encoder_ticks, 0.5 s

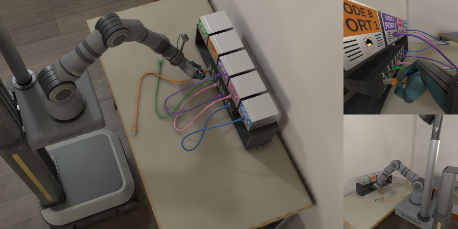R joints -10 51 6 97 83 -53 26, 610 -10 853, 77 -6 -63, -8 -100 -1, 0, tips 13 32 90, 15 46 94, 6 38 53. Torso joints 547. Base. Camera 129 -837 2351, 18 41 -89, 94 -35 2
1935,2631,2112,3147,2991,1440,2341,0,13,32,90,15,46,94,6,38,53,547,0,0,2048

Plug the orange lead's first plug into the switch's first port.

1948,2657,2157,3037,3161,1364,2155,0,20,58,67,24,18,64,6,38,53,547,0,0,2048
